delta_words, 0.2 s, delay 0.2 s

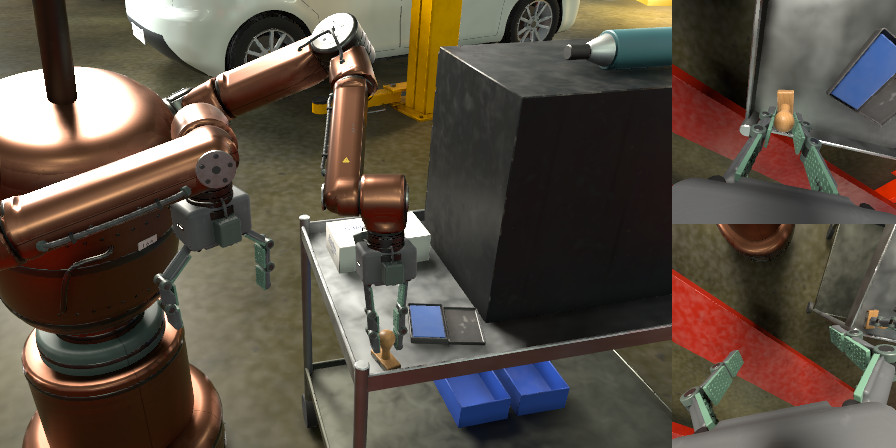R -169 551 726, 0 100 0, 76 0 65, 138. L 94 713 842, 4 99 -17, 98 0 21, 28. Camera 775, 0 49 87, 100 0 0

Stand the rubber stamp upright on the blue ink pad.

L right 1 up 20 away 2 cw 1 close 28
